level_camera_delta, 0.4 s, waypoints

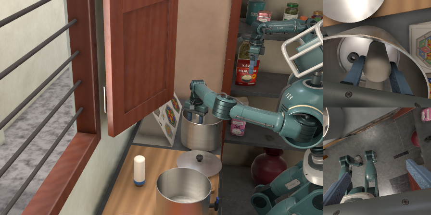R 488 736 1857, 0 100 0, 35 0 94, 110. L 195 972 1669, 1 100 1, -85 0 53, 46. Base. Camera 1092, 1 47 88, 100 -3 0

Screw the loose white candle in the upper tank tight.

R500500500500500500500 L500509499500571501490 B500500500
